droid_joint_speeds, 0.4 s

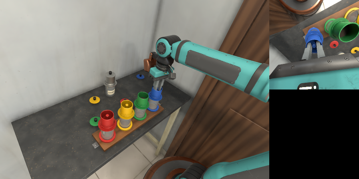R joints -7 -20 116 0 84 7, 447 49 154, 0 0 -100, 0 100 0, 17. Camera 32 492 613, 62 -46 -63, -51 -85 12

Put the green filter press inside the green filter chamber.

[0.10, 0.05, -0.17, -0.01, 0.05, -0.07, 0.84]
